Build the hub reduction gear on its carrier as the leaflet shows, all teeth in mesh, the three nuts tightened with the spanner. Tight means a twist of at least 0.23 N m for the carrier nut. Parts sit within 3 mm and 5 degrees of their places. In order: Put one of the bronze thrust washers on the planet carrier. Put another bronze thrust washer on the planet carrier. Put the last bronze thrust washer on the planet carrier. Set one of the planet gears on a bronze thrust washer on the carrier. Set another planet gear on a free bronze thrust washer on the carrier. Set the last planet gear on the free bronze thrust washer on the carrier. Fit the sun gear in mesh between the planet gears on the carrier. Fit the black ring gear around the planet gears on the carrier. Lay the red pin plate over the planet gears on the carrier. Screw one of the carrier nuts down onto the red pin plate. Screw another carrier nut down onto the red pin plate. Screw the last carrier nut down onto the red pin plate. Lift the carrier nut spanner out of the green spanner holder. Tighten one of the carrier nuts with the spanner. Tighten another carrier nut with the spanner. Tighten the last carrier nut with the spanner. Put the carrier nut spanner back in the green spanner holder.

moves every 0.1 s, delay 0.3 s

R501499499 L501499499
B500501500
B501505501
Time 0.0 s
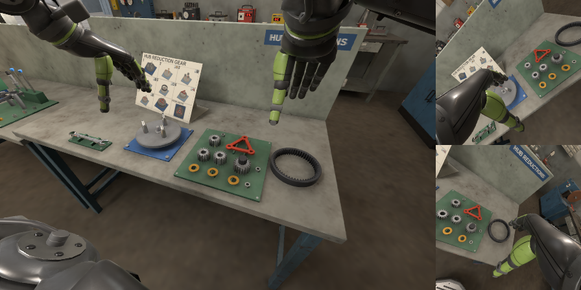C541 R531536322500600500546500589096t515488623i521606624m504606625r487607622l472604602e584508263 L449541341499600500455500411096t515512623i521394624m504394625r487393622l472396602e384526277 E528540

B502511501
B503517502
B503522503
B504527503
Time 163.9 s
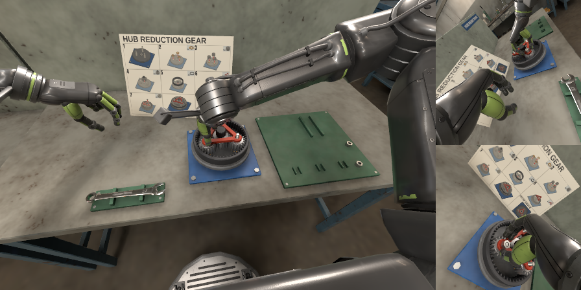C550 R493593335502600500468501595026t515526624i524566625m506568625r490540566l478540558e571519313 L427576330516598508415518450026t515473624i523433626m506433625r490460566l479461559e379569256 E491550

R501500501499465501500
R500499501499466501500
R500499500499467501500e506515503
R501499500500468501500
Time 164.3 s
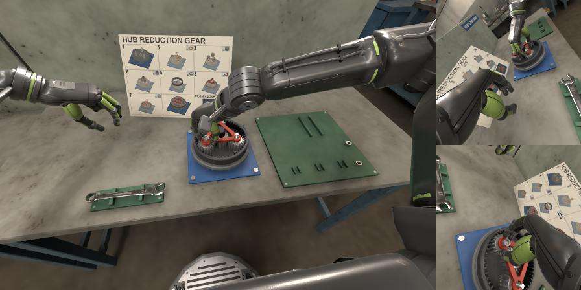C550 R493593334502600500417502556026t515526624i524567625m506568625r490540566l479539559e584522311 L427575330515598508415517450026t515473624i523433626m506433625r490460566l479461559e378569256 E491550

R501498500500467501500
R501500499500462500500
R501499499500456500500e481525512
R501499499500451500500
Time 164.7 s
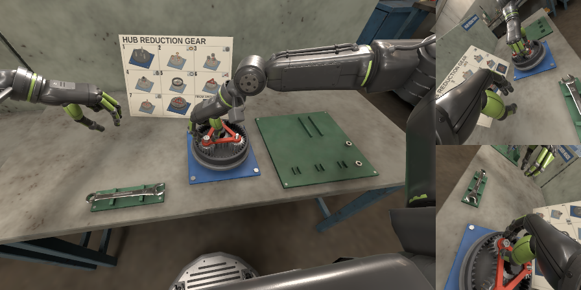C550 R493593335501600500401501511026t515526624i524567625m506567625r490540566l479539559e587529312 L427576330515598508415518450026t515473624i523433626m506433625r490460566l479461559e378569256 E491550

R500499499500449500500
R500500499500447500500e452510513
R500499499500447500500
R501499499500447500500
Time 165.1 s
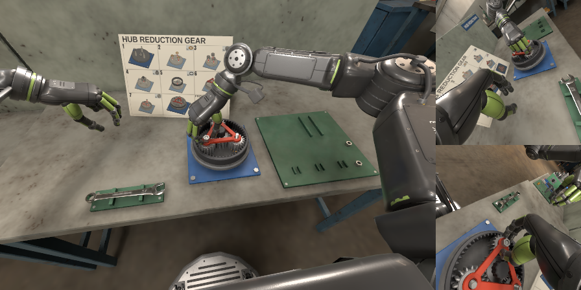C550 R493593335501600500415501447026t515526624i524567625m506567625r490540566l479539559e580540316 L427576330515598508415517450026t515473624i523433626m506433625r490460566l479461559e378569256 E491550

R501499498500448499500t500501500i500499500m500498500e448499502
R501499499501464499500t500504500i500496500m500495500
hold
R503500500i500496500m500495500
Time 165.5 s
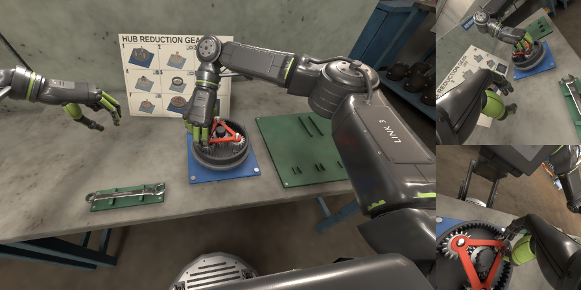C550 R493593334499600500469499405026t515526624i524567625m506567625r490540566l479539559e559544320 L427575330515598508415517451026t515473624i523433626m506433625r490460566l479461559e378569256 E491550

R503500500501502499500t500503500i500496500m500495500
Rt500503500i500496500m500495500
Rt500503500i500496500m500499500
Rt500503500i500496500
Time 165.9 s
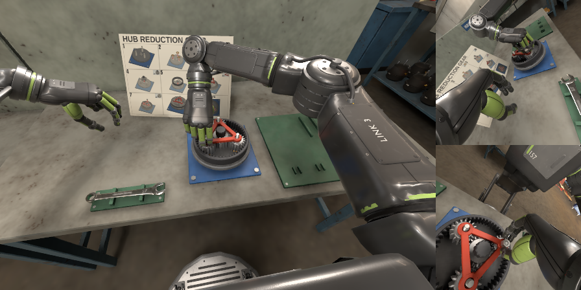C550 R493593335500600500500500400017t515530624i524563625m506561625r490540566l479539559e551543320 L428575330515598508415517451026t515473624i523433626m506433625r490460566l479461559e379569256 E491550

Rt500499500i500496500
R501499499500501500500t500503499i500499499m500496498
R501499499500516500500t500507498i499498499m499494498r500500497l500500498
R501500500500538501500e535502500
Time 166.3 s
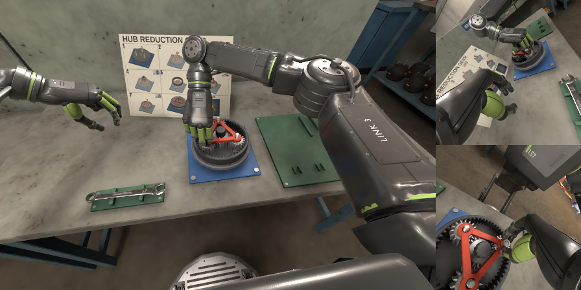C550 R493593335501600500499500400013t515532624i524559626m507561626r490540566l479539559e551543320 L428575330516598508415518451026t515473624i523433626m506433625r490460566l479461559e379569256 E491550

R502499500501550501500i499497499r500500497l501500497
R502499499500553501500t500507498i499496498r500500497e552496493
R501499499500553501500t501507498i499495498m500495498r500500497l501501498
R501499500500554500500t501509498m500494498r500500497l501501498
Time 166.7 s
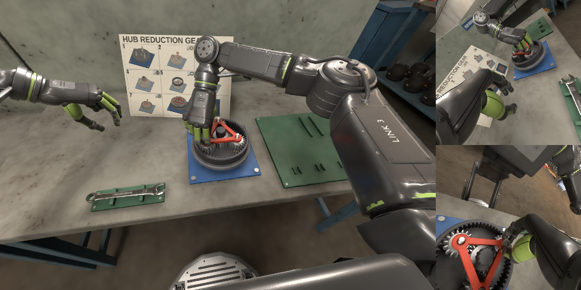C550 R493593335501600500463501407011t515533624i524560625m506559625r490540564l479539558e558544320 L428576330516598508415518450026t515473624i523433626m506433625r490460566l479461559e379570256 E491550

R501499500500551500500r500500497l500500498e537482486
R501499499501547501500l500500498e528470485
R501499499501542501500t501509497r500501497l500500498
R501499500500536501500l500501498e506467489
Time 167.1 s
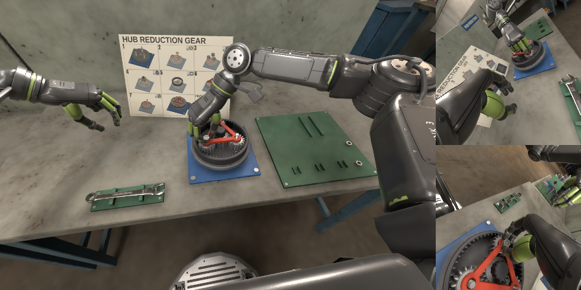C550 R493593335501600500408501461010t515533624i524559625m506558625r490540561l479540555e579541317 L427576330516598508415518451026t515473624i523433626m506433625r490460566l479461559e378569256 E491550

R501499500500532501500
R501499500500530500500
R501499499500530500500m500496498r499501499l500501499e490477495
R501500499500531500500e493494500
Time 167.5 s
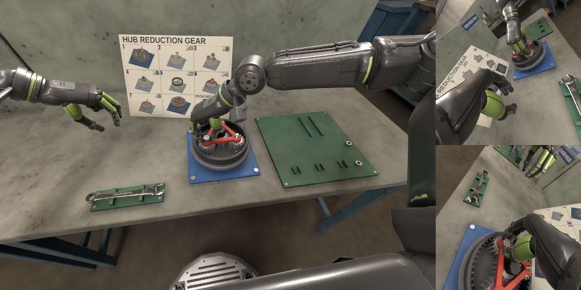C550 R493593335500600500402500520010t515533624i524559625m506558625r490541558l479540552e587528311 L427576330515598508415518450026t515473624i523433626m506433625r490460566l479461559e378569256 E491550

R501500499500531500500e496510506
R501499500500533500500i499495499m501495498r500502499e492520511
R501499500500542500500
R501499500501550500500
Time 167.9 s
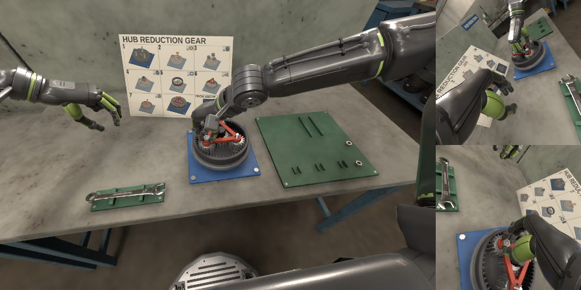C550 R493593335501600500420500560010t515533624i524559625m506558625r490542557l478541551e584518309 L427576330516598508415518451026t515473624i523433626m506433625r490460566l479461559e378569256 E491550

R501499500501553500500
R501499499500554500500
R501499499500554500500e449498506
R501499499500554500500e448498502
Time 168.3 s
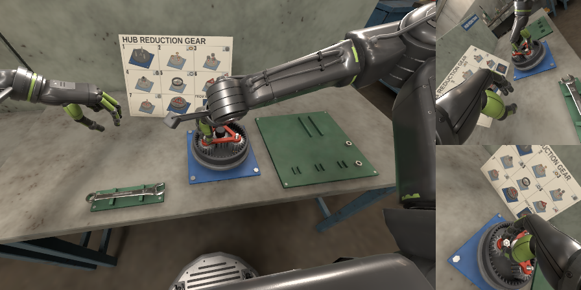C550 R492593335501600500463500593010t515533624i524559625m507558625r490543556l478542551e575522314 L427576330515598508415517451026t515473624i523433626m506433625r490460566l479461559e378569256 E491550

R501499499500554500500e453499499
R501499499499554500500t503511497m499495498
R501499499499554500500e462502496
R501499499499552500500e466497493
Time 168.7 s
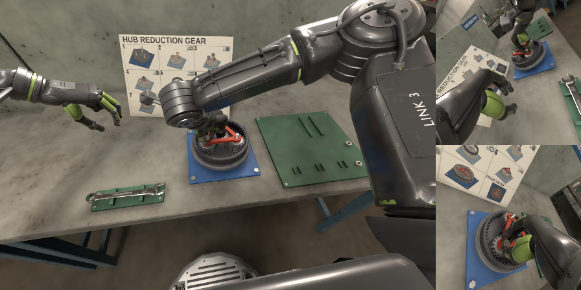C550 R493593335500600501550499586010t514533624i524558625m507558625r490543556l478542551e555521316 L428576330515598508415517450026t515473624i523433626m506433625r490460566l479461559e379569256 E491550

R501499499500548500500e473500494
R501499499500543500500e479503496
R501499499500531500500t501505499i499498499m500497499e484498495
Rt500499500i500499500m500499500
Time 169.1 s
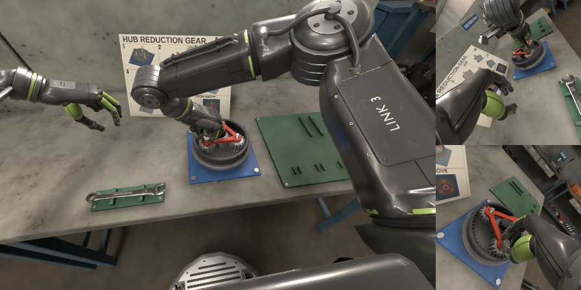C550 R493593335501600500597499524010t514533624i524558625m506558625r490543556l478542551e539521314 L428576330515598508415518451026t515473624i523433626m506433625r490460566l479461559e379569256 E491550

Rt500498500i500502500m500502500
R501499499500498501500t500496500i500504500m500504500e503506503
R501499499500486501500t500494500i500508500m500509500r500499502l500499501e509510506
R501499500500465500500t501495501i500508500m500509500r500500504l501497503
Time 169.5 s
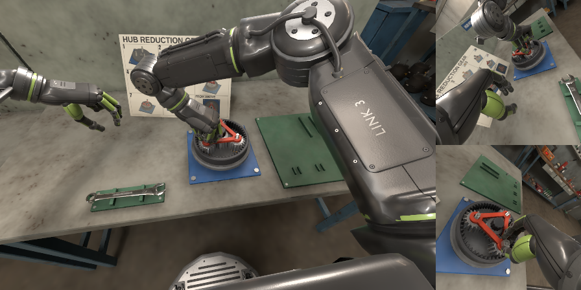C550 R493593335501600500599499489012t514532624i524559625m506558625r490543556l478542551e533521312 L428576330515598508415517451026t515473624i523433626m506433625r490460566l479461559e379569256 E491550

R501499500500451500500t501498500i500505500r500499505l501498505e515485498
R501499499500446500500i499502500m500502500r500497505
R502499498500446500500r500497504l500500502
R502499499500446500500r500498503l500500502
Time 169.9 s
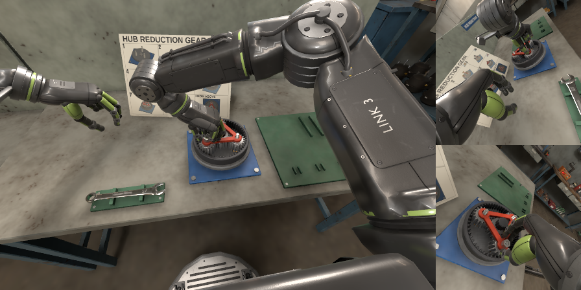C550 R493593335501600500597499524026t514526624i524567625m506567625r490543559l478539553e537522314 L428576330516598508415518450026t515473624i523433626m506433625r490460566l479461559e379569256 E491550

R502499501500446500500i500499500r500500502
R501500501499446500500r500500502
R501500500499447501500m501502500l500500502
R502499499500447501500m501500500r500500502e552505495
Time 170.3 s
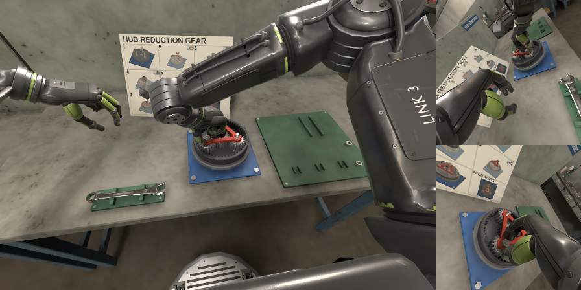C550 R493593335501600500558499582025t515527624i523568625m506566625r490540563l478539556e549516314 L428575330516598508415518451026t515473624i523433626m506433625r490460566l479461559e379569257 E491550

R502499499500448501500
R501499499500451501500l501500501e542508492
R501500500499454500500
R502499501499461500500
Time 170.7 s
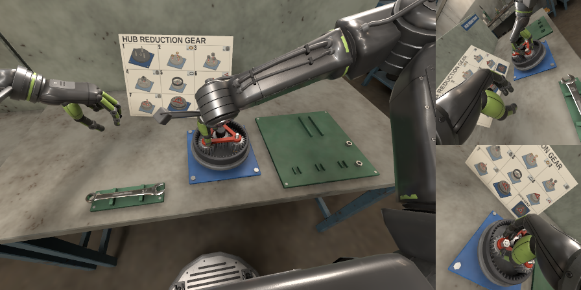C550 R493593334501600500471500596025t515527624i524567625m507568625r490540566l478539559e569516313 L428575330516598508415518451026t515473624i523433626m506433625r490460566l479461559e378569256 E491550

R501499501499466501500
R501499500499468501500
R501499500500469501500e507513502
R501499500500469501500
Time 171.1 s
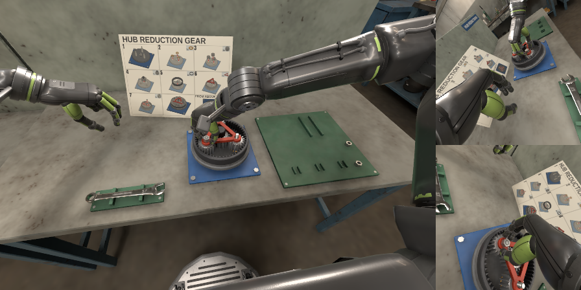C550 R493593334502600500419501558025t515527624i524567625m507568625r490540566l479539559e583520310 L427576330515598508415518450026t515473624i523433626m506433625r490460566l479461559e378569256 E491550

R501499500500469501500
R501500499500466500500
R501499499500460500500e487526511
R501499499500455500500
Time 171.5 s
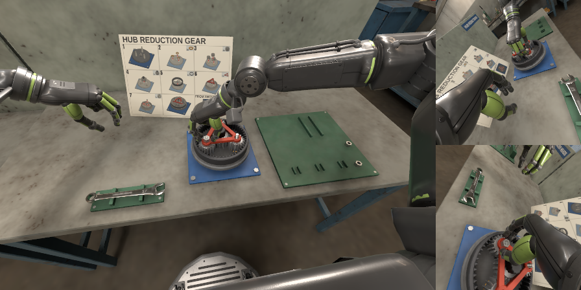C550 R493593335501600500401501516025t515527624i524567625m507568625r490540566l479539559e587526311 L427576330515598508415518450026t515473624i523433626m506433625r490460566l479461559e378569256 E491550

R500499499500450501500
R500500499500447500500e456515514
R500499499500445500500
R500499499500445500500e445503508
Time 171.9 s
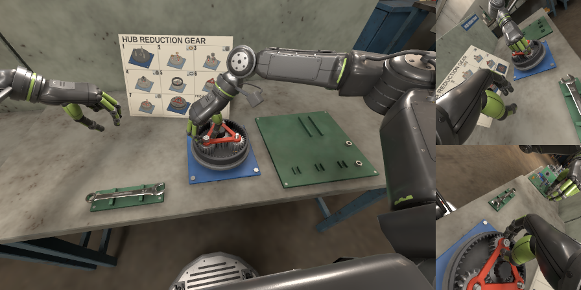C550 R493593335501600500407501464025t515527624i524567625m507568625r490540566l479539559e582538315 L427576330515598508415517450026t515473624i523433626m506433625r490460566l479461559e378569256 E491550

R501500499500445500500
R502499499501449499500t500504500i500496500m500495500
R501499499501469499500
Ri500495500m499495500
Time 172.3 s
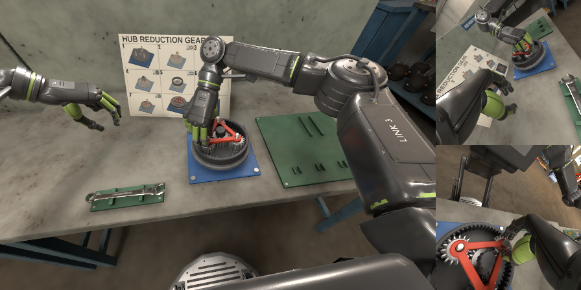C550 R493593334499600499471499404025t515527624i524567625m507568625r490540566l479539559e562543320 L427575330515598508415517451026t515473624i523433626m506433625r490460566l479461559e378569256 E491550

R503500500501500499500t500503500i500495500m499495500
R502499500501502499500t500503500i500495500m500495500
R501499499t500498500i500495500m500495500
Ri500497500m500497500
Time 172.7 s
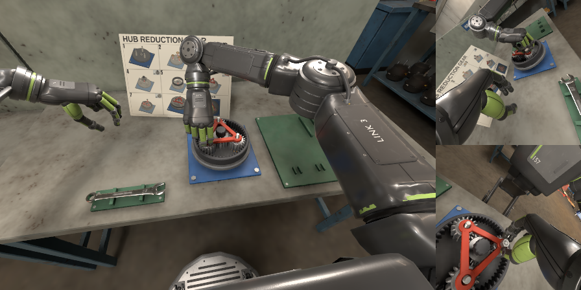C550 R493593334499600499508499400017t515530624i524562625m506562625r490540566l479539559e549543320 L428575330516598508415518450026t515473624i523433626m506433625r490460566l479461559e379569256 E491550

Rt501504499i500499499m500499499r500500499
Rt501510498i499497498m500497498r500500497l500500498
Rt501509498
Ri499496499r500500497l501500497
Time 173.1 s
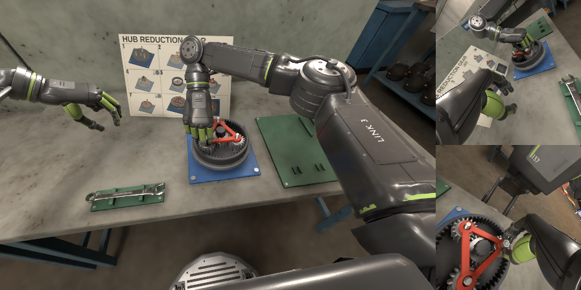C550 R493593334500600500506500400014t514529624i524558626m506558626r490540566l479539559e549543320 L428575330515598508415518451026t515473624i523433626m506433625r490460566l479461559e379569256 E491550

R501499499500512500500t501508498i499495499m500496498r500500497l501501497e509499500
R501499499500534500500t501509498m500495498r500500497
R502499499500548500500i499494498r500500497l500500498e544499499
R502499499500552500500t502511497i499493498m499495498r500500497l500500498
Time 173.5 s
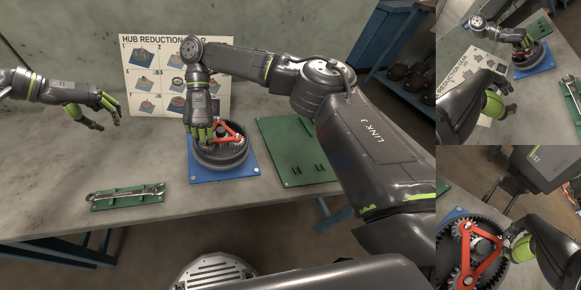C550 R493593334500600500506500400011t514532624i524559625m506558625r490540564l479539557e549543320 L428576330515598508415518450026t515473624i523433626m506433625r490460566l479461559e379569256 E491550

R502499499501553500500t503512497m499494498l500500498e550493492
R502499500501554501500t503514496i498493498m499493497r500501497l500501498
R502499500500552501500i498492497l500501498e543486486
R502499499500552501500
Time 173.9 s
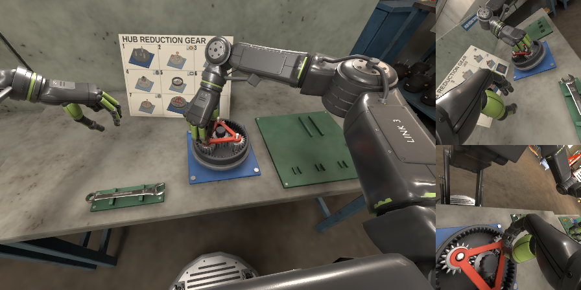C550 R493593334501600500438501421010t514532624i524558625m506557625r490540559l479540554e566543320 L428576330516598508415518451026t515473624i523433626m506433625r490460566l479461559e378569256 E491550

R501499499501547500500r499501499l500501499e521465485
R501499499501539500500
R501499499501533500500
R501499500501531501500m500494497r500502499e493464490
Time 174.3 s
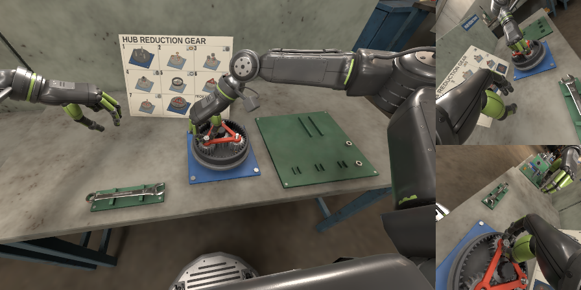C550 R493593335501600500402501479009t514533624i524558625m506557625r490540557l479541552e584536314 L427576330516598508415518451026t515473624i523433626m506433625r490460566l479461559e378569256 E491550

R501499500500530500500
R502499499500530500500e490482496
R501499499500530500500e497504503
R501499499500532500500e497518509
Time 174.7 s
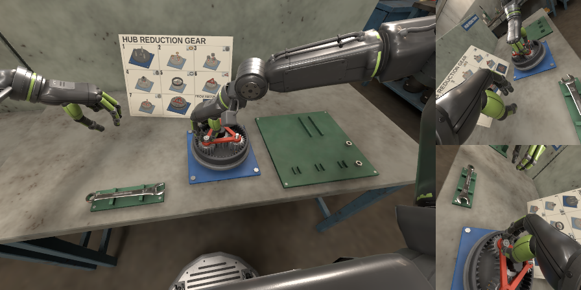C550 R493593335500600500407500536009t514533624i524558625m506557625r490542556l478541551e585520309 L427576330515598508415518451026t515473624i523433626m506433625r490460566l479461559e378569256 E491550

R501499499500541500500e486515512
R501499499500549500500
R501499499501552500500
R501499499501553500500e450492508
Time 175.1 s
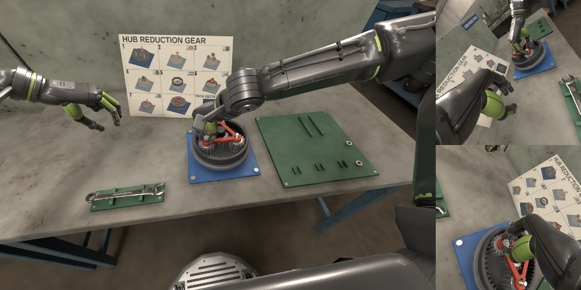C550 R493593334500600500428501570009t514533624i524558625m506557625r490543556l478541551e582519310 L427576330515598508415518450026t515473624i523433626m506433625r490460566l479461559e378569256 E491550

R500498500500553500500
R501498500500547499500
R501498499500527499500t505515495
R501498499500509500500
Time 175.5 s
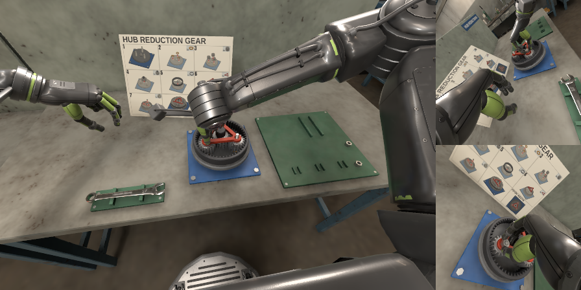C550 R493593335500600500495500600009t513533624i524558625m506557625r490543556l478541551e567518314 L427576330515598508415518451026t515473624i523433626m506433625r490460566l479461559e378569256 E491550

hold
hold
hold
hold
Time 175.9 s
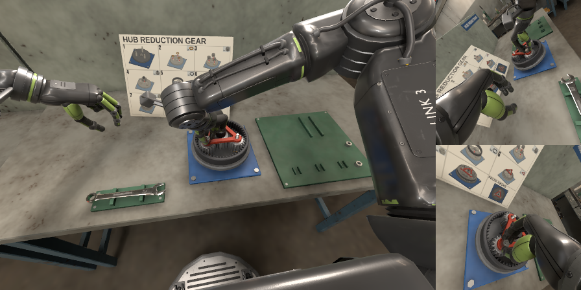C550 R493593334500600500538499592009t513533624i524558625m506557625r490543556l478541551e555519315 L428576330515598508415517451026t515473624i523433626m506433625r490460566l479461559e379569256 E491550

R501497500
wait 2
R501497500500512500500e490498499
R501497500499521501500t505516495
R501497500500516500500
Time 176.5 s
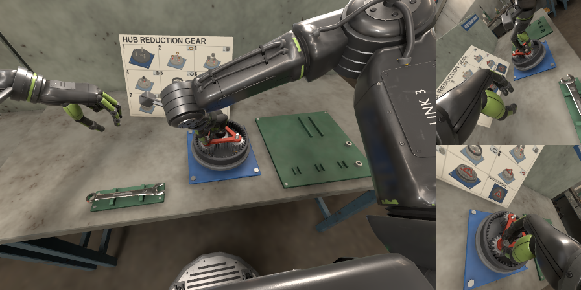C550 R493593335501600500538500592009t513533624i524558625m506557625r490543556l478541551e555519315 L428576330515598508415518451026t515473624i523433626m506433625r490460566l479461559e378569256 E491550

R501497500t506517494
hold
R501497500500501501500
hold
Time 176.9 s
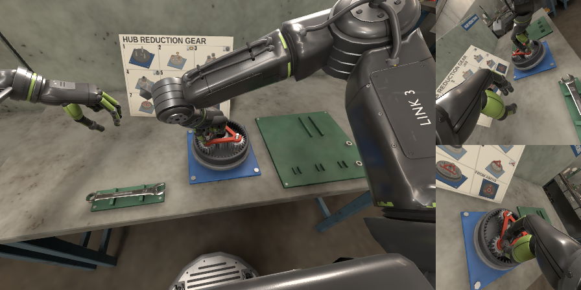C550 R493593335500600499556500583010t513532624i524557625m506557625r490543556l478541551e551519315 L428576330516598508415518450026t515473624i523433626m506433625r490460566l479461559e379569256 E491550

R501497500500502500500
R501497500500512500500t507518494i498492497
R501496500500521500500
R501496500501516500500
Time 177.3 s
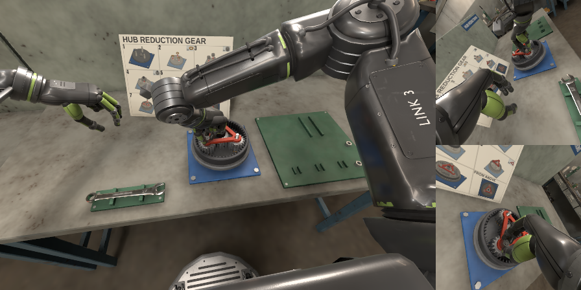C550 R493593335500600499557501582010t513532624i524557625m506557625r490543556l478541551e550519315 L428576330515598508415518451026t515473624i523433626m506433625r490460566l479461559e379569256 E491550

Rt508519494
Rm500492497
Rt502515495i499493498
Rt501512496i499495498m500494497
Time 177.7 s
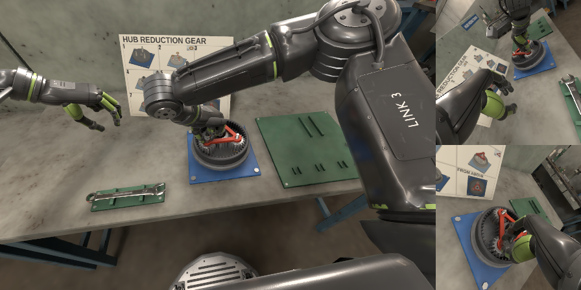C550 R493593335500600500572500569009t516533624i523557625m506558625r490543556l478541551e547520315 L428576330516598508415518450026t515473624i523433626m506433625r490460566l479461559e379569256 E491550

Rt500504499i500498499m500498499
R502497499t500499500i500501500m500501500
R502496499t500497500i500503500m500503500
R502495499t500496500i500505500m499505500
R503488499499499500500t498493500i500509500m500509500r500500503l500499502
R507480499499497501500m500506500r500499504l501498505
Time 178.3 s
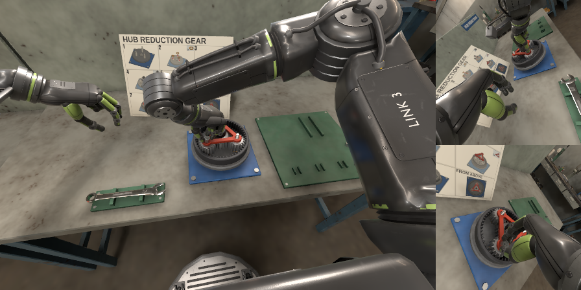C550 R493592335500600500573500569011t518532624i524557625m506559626r490543556l478541551e547520315 L428576330515598508415518451026t515473624i523433626m506433625r490460566l479461559e379569256 E491550

R520479498500490501500t498497500i500506501m500505500r500498507l500499504e528484494
R536485497500482500500t499499500e546485493
R548494496500477499500i500502500r500500503l500500502e562493492
R554501497500474500500r500500502e572501487
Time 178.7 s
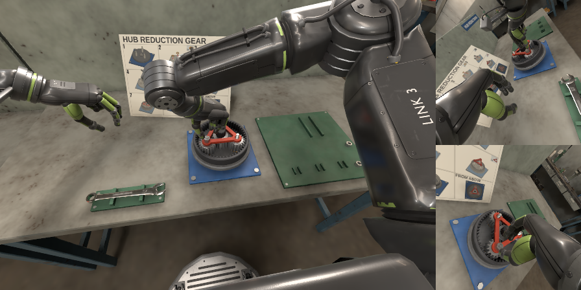C550 R495586335499600500570501571027t516525624i524566625m506567626r490542559l479540554e549518314 L428576330516598508415518450026t515473624i523433626m506433625r490460566l479461559e379569256 E491550

R556505497500472500500r500500502e579508479
R556506496500472500500l500500502e581516470
R556506495500472500500r500500502e581522459
R556506495500472500500r500499501
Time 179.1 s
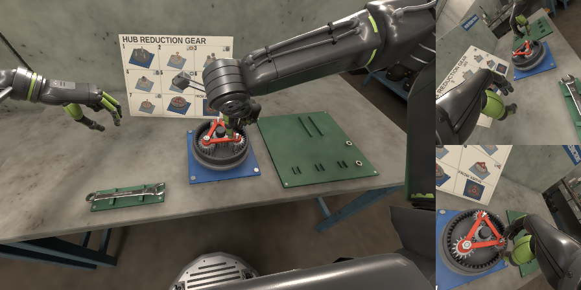C550 R513584334500600500545500589029t516525624i524569625m506569626r490541564l478540557e575514310 L428576330516598508415518451026t515473624i523433626m506433625r490460566l479461559e379569256 E491550

R556505495500472500500l501500501
R556506496500472499500
R555506497500473499500
R552506496499474499500l500499501
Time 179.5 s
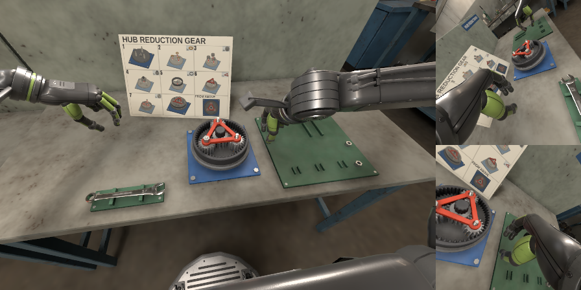C550 R536587333500600500504501600029t516524624i524569625m506569626r490541566l478540559e610524293 L427576330516598508415518450026t515473624i523433626m506433625r490460566l479461559e378569256 E491550

R550505496500474500500
R550505497500474500500
R552506496500473499500
R554506496500472499500e502520475
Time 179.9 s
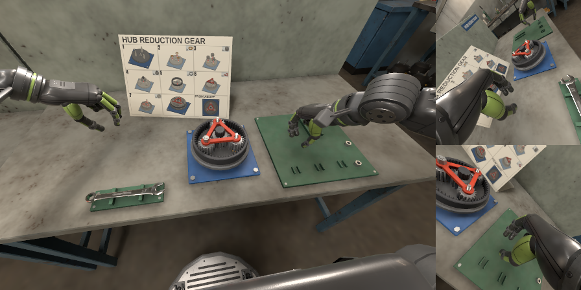C550 R559590332500600499464501593029t516524624i524569625m506569626r490540566l479539559e630544265 L427576330515598508415518450026t515473624i523433626m506433625r490460566l479461559e378569256 E491550

R555506496500471500500e500515487
R554505496501470500500
R553507496501471500500
R553509496500472499500
